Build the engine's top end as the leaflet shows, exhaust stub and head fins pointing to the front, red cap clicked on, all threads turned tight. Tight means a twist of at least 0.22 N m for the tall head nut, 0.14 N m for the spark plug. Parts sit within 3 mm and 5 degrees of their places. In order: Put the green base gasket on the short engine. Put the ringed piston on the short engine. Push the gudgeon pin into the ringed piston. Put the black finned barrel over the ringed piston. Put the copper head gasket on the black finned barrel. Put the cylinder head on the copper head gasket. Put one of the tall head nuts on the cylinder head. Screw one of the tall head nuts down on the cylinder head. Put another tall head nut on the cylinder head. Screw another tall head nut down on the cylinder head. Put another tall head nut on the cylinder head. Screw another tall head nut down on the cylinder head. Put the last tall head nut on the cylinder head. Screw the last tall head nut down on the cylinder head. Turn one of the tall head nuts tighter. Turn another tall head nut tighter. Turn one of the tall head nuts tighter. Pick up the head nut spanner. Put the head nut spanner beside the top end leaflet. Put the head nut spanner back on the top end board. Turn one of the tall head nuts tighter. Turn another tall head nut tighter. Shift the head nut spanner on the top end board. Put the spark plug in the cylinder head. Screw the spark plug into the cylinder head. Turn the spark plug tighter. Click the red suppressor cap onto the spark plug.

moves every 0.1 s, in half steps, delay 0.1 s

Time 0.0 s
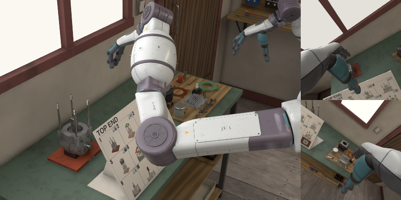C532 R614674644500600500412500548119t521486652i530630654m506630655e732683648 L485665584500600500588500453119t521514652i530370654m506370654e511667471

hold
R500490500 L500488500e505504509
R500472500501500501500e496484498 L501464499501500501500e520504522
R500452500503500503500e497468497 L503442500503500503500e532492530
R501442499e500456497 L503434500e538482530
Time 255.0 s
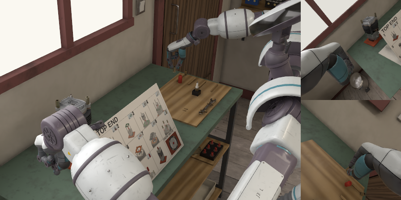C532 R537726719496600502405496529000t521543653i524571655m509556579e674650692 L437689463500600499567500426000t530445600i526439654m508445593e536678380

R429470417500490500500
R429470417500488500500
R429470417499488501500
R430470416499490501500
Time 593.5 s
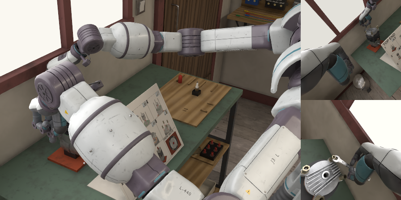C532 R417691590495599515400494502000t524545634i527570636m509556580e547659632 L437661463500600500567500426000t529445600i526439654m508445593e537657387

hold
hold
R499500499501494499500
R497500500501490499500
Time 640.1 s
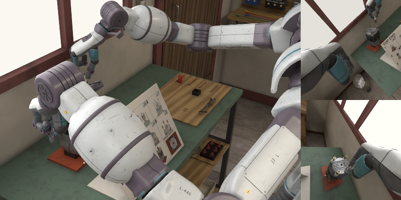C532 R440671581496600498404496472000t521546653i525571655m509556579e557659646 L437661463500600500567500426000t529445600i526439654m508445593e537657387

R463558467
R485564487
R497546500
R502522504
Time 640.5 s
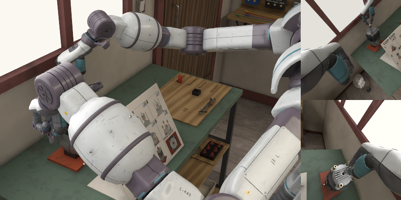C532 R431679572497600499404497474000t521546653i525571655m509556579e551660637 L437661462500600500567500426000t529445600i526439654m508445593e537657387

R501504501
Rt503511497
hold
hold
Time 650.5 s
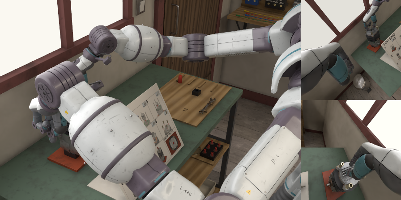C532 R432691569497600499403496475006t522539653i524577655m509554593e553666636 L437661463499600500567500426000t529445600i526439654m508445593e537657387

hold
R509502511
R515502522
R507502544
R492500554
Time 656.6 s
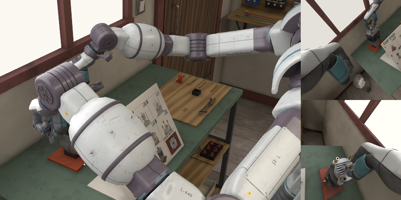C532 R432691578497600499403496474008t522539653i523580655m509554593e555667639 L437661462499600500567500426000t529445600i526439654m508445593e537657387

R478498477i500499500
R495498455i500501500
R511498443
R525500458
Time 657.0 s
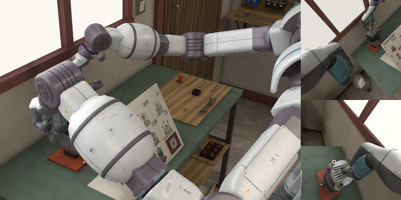C532 R427691575497600498403497475009t517537654i524576655m509554593e552665635 L437661463500600500567500426000t529445600i526439654m508445593e537657388

R531502477t509506499
R529504504t505505499
R522504523t501501500
R507502544
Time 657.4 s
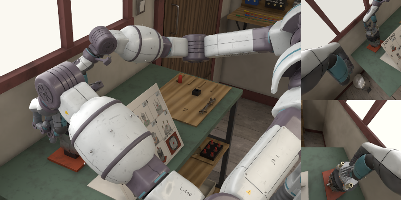C532 R433691569496600499403496475006t522539653i524577655m509554593e553667636 L437661462500600500567500426000t529445600i526439654m508445593e537657387

R490500556t499499500
R474504550
R468504530t499500500i499493498
R471502496i500495499
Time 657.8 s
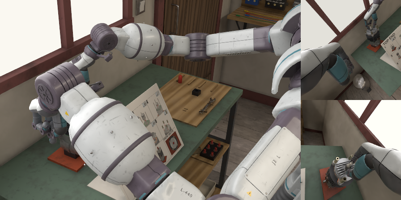C532 R433691576496600499404496474010t522539653i524583656m509554593e555667639 L437661462499600500567500426000t529445600i526439654m508445593e537657387

R478498477i500499500e480486480
R495498455
R510498444
R525500458
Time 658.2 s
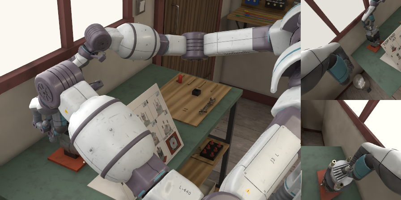C532 R427691575497600499403497475008t517537653i523577655m509554593e552665635 L437661463500600500567500426000t529445600i526439654m508445593e537657388

R533502478t510506500
R529504504t506506499
R521504522t501501500
R505502542
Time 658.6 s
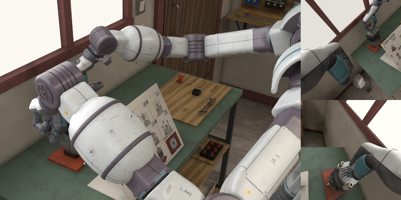C532 R433691570496600499403496475006t522539653i523577655m509554593e553667637 L437661462500600500567500426000t529445600i526439654m508445593e537657387

R492500554
R477502549
R468504530
R469502499i500495499
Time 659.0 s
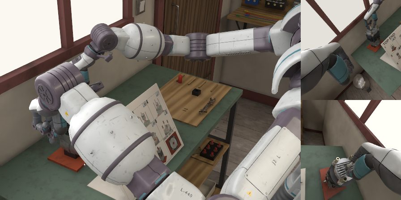C532 R432691577496600499403496474008t522539653i523581656m509554593e555667639 L437661462499600500567500426000t529445600i526439654m508445593e537657387

R478498477i500499500
R495498455
R511498443i500501500e491500486
R525502458
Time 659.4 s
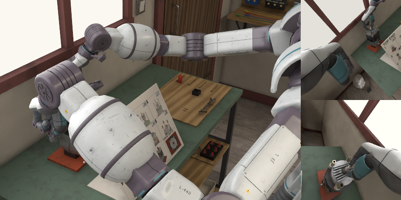C532 R427691575497600498403497475009t517537654i523577655m509554593e552666635 L437661463500600500567500426000t529445600i526439654m508445593e537657388

R533502478t510506499
R530504505t506506499
R522502523t501502500
R505502542t499500500
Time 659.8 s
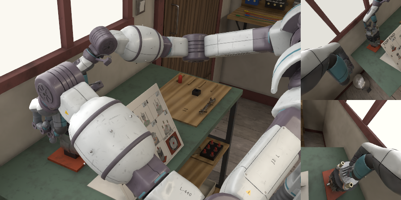C532 R433691570496600499403496475006t523539653i524577655m509554593e553667637 L437661462500600500567500426000t529445600i526439654m508445593e537657387

R489500554t498499500
R474502550
R468504530i499493498
R470502497i500495499
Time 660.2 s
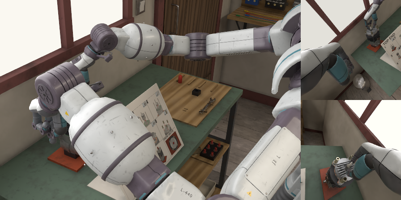C532 R432691577496600499403496474008t522539653i523581656m509554593e555667640 L437661462499600500567500426000t529445600i526439654m508445593e537657387

R478498477i500499500
R495498455
R510498444
R525500458
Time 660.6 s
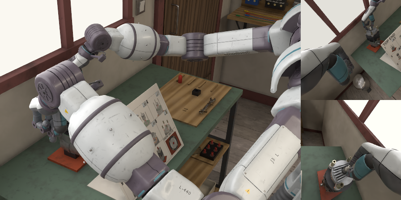C532 R427692576497600498403497475007t520538653i524577655m509554593e552665635 L437661463500600500567500426000t529445600i526439654m508445593e537657388

R531502477t510506500e512508513
R521504495t506505499
Rt501501500
hold
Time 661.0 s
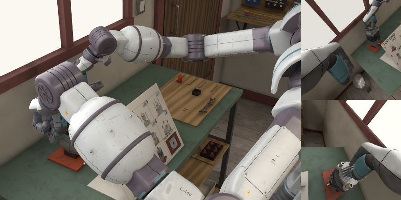C532 R432691569496600499403496475006t523539653i523577655m509554593e553667636 L437661462500600500567500426000t529445600i526439654m508445593e537657387

hold
R509500511
R515500522t499500500
R507502544
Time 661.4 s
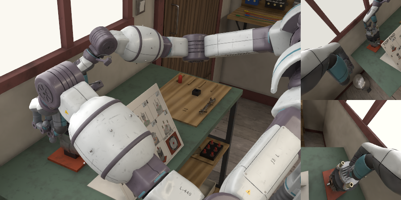C532 R433692570497600499403496475007t522539653i523577655m509554593e553667637 L437661463500600500567500426000t529445600i526439654m508445593e537657387

R490500553
R474502550
R466504532i499493498
R472502499i500495499
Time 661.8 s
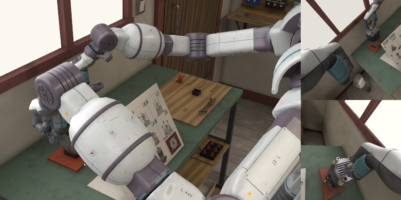C532 R432691577496600499403496474008t521539653i523581656m509554593e555667639 L437661462499600500567500426000t529445600i526439654m508445593e537657387

R479498478i500499500
R495498455
R511498443i500501500
R525500458
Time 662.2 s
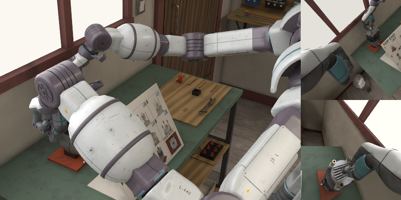C532 R428691575497600498403497475008t517537653i523577655m509554593e552666635 L437661463500600500567500426000t529445600i526439654m508445593e537657388

R533502478t510506500e514508515
R530504505t506505499
R521502524t502501500
R505502542t499500500
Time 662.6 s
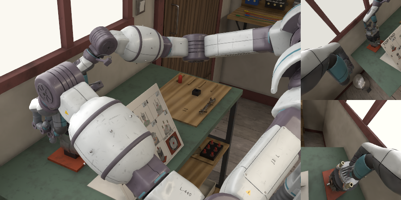C532 R433692570496600499403496475006t522539653i524577655m509554593e554667637 L437661462500600500567500426000t529445600i526439654m508445593e537657387

R490500553
R474502550
R464502540
R468504509i499494499
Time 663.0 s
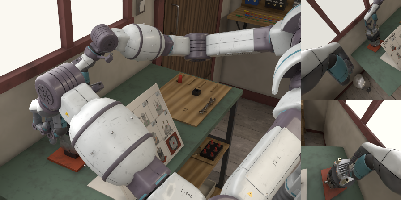C532 R432691576496600499404496474009t522539653i524582656m509554593e555667639 L437661461499600500567500426000t529445600i526439654m508445593e537657387

R476500481i500498500
R495498455i500499500
R512496438i500501500
R526500456
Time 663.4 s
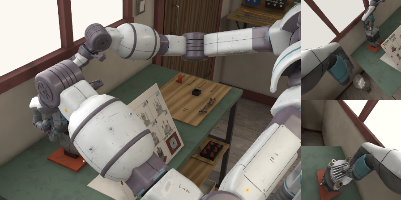C532 R427692577497600498403497475008t520537654i524576655m509554593e552665635 L437661464500600499567500426000t529445600i526439654m508445593e537657388

R531502474e511508512
R521504495t508505499e512504513
Rt502501500e506500508
hold
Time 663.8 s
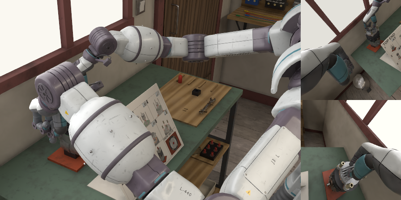C532 R433692569496600499403496475007t521539653i524577655m509554593e553667636 L437661462500600500567500426000t529445600i526439654m508445593e537657387

Rt499499500
Rt499500500
Rt499500500
hold
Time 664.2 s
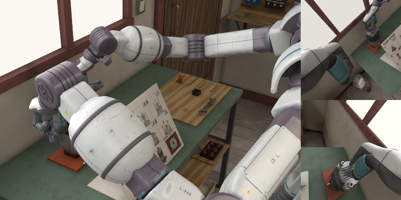C532 R433692569497600499403496475007t522539653i524577655m509554593e553667636 L437661463500600500567500426000t529445600i526440654m508445593e537657387

R500490500
R500468500
R499452501500496500500
R496450507499488501500
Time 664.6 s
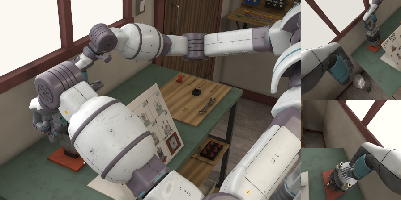C532 R433689569497600499403496475007t522539653i524577655m509554593e552666636 L437661463500600500567500426000t529445600i526439654m508445593e537657387

R492462515500482503500
R490478520500478503500
R491494519499478501500
R491500516499482501500
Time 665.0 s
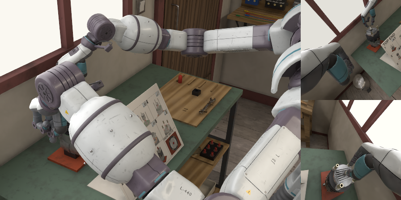C532 R431681572495600498408495462007t522539653i524577655m509554593e551662637 L437661463499600500567500426000t529445600i526439654m508445593e537657387

R495498509499488501500
hold
hold
hold
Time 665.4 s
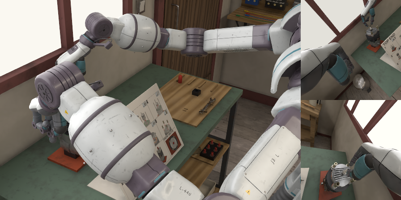C532 R430680574495600497411494455007t522539653i524577655m509554593e552661638 L437661463500600500567500426000t529445600i526439654m508445593e537657387

hold
Rt500498500i500503501
Rt499488502i498515502
Rt500474503i498531502
Rt500458500i498537500
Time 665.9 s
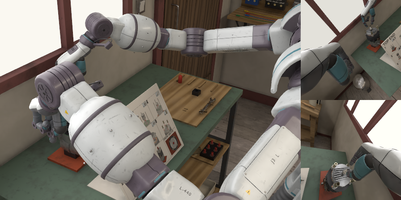C532 R430681574495600497411494455017t521533654i523586656m509554593e552661638 L437661463500600500567500426000t529445600i526439654m508445593e537657387

Rt501459497i500536496
Ri500523496
Rt500486497i500513497
hold
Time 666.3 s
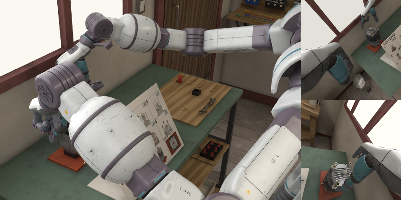C532 R430680574495600497411494455081t522489653i522627654m509554593e552661638 L437661463500600500567500426000t529445600i526439654m508445593e537657387

hold
R500502500500490500500t500504501i500497501
R500504500500482500500t500507501i500495501
R499504499500474500500t500510501i500492501
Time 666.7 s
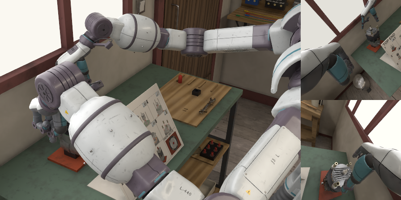C532 R430681574495600497413494451082t522488652i522627654m509554593e552661638 L437661463500600500567500426000t529445600i526439654m508445593e537657387

R499506499500470500500t500511500i500491500
R499506499499466501500t500511500i500493499
R499506501499466501500t500511500i500495498
R499504501499466499500t500511500i500495499
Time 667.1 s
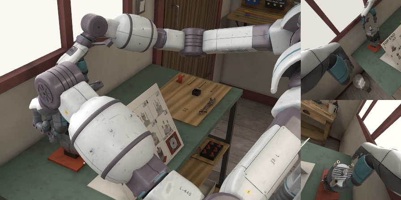C532 R430682573495600496426493433062t522502653i522613655m509554593e550661636 L437661463500600500567500426000t529445600i526439654m508445593e537657387

R500504500499466499500t500510498i500493500
R499504499500468500500t501511491i500490496
R500506500500470500500t502511484i501489491e485482481
R500504500500476500500t502510482i502490485
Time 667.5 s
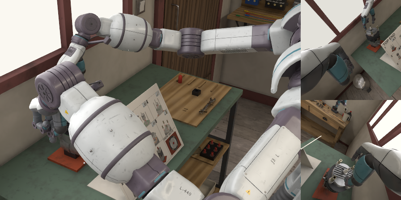C532 R430683573496600494444493417042t522516649i522603653m509554593e547660632 L437661463500600500567500426000t529445600i526439654m508445593e537657387

R500502500500482500500t501507488i502491484
Rt500507494i502491489
Rt500506498i502491495
Rt500505499i500497499
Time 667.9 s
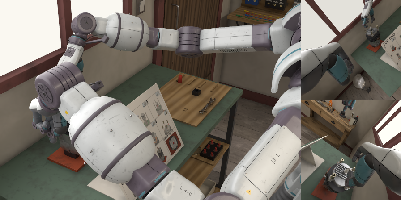C532 R430683573496600494454493412026t524526633i525590635m509554593e545657629 L437661463500600500567500426000t529445600i526439654m508445593e537657387

Rt500499500i500496500
Rt500499500
Rt500502500i500497500
Rt500501500i500499500
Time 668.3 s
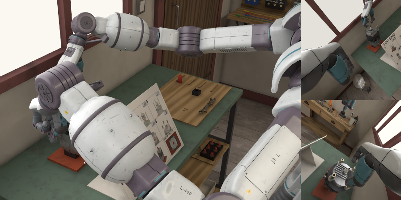C532 R430683573497600494453493412022t524528633i525585635m509554593e545657629 L437661463500600500567500426000t529445600i526439654m508445593e537657387

R500504500
R499526501t500502500
R499548501500500497500i500498500m500500499
R500552500t500501500i500499500m499500500
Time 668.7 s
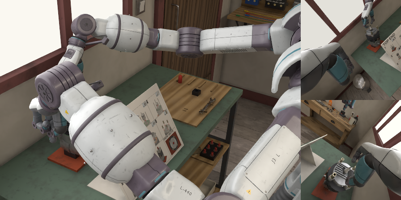C532 R430685573496600494453493412020t524530633i525585635m509554593e545658629 L437661463499600500567500426000t529445600i526439654m508445593e537657387

R500538500t500501500
R500528500i500501500
R503524500
R501514499m501500500
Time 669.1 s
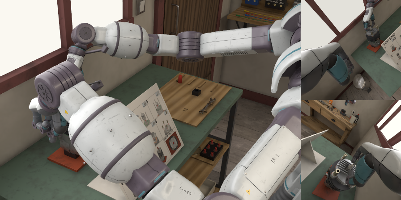C532 R430695574498600494453493412017t524532633i525584635m508554593e546662628 L437661463500600500567500426000t529445600i526439654m508445593e537657387

hold
hold
hold
hold
R500504500
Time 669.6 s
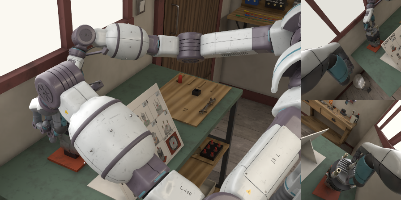C532 R430696573498600494453493412017t524532633i526585635m509554593e546663628 L437661463500600500567500426000t529445600i526439654m508445593e537657387

R500506500
hold
hold
hold
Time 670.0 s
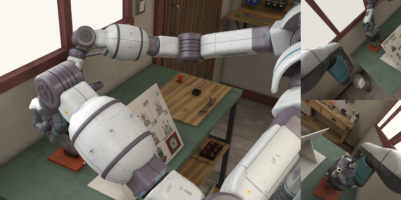C532 R430697573498600494453493412017t524532633i526585635m509554593e547663627 L437661463500600500567500426000t529445600i526439654m508445593e537657387

Rt500503500i500497500
Rt500505500i500495500
hold
Ri501495500
Ri501495500
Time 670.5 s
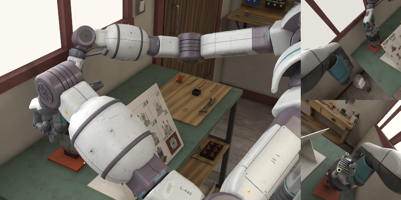C532 R430697573498600494453493412011t524536633i526580635m509554593e547663627 L437661463500600500567500426000t529445600i526439654m508445593e537657387

Rt500501500i501495500
Rt500502500i500495500
Rt500503500i500498500
Rt500504500i500501500
